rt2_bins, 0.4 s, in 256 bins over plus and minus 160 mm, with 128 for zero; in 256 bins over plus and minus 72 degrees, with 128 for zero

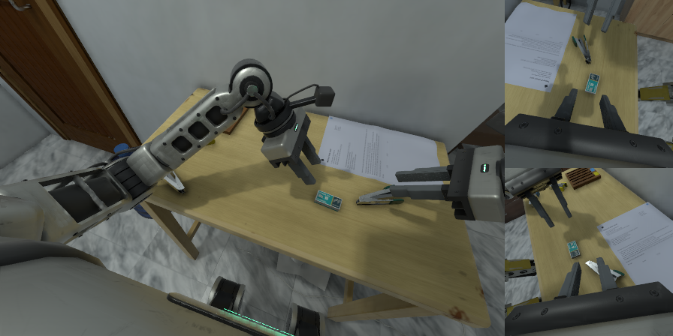R 394 -176 102, 24 66 -71, 94 -34 0, 30. L 391 -15 87, -1 -62 -78, -100 7 -4, 43. Base. Head 18 52. Camera 111 23 420, 58 18 -79, 30 -95 0

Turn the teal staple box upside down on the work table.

0 128 128 128 128 128 128 186 124 109 121 134 131 121 156 128 128 128 128 128
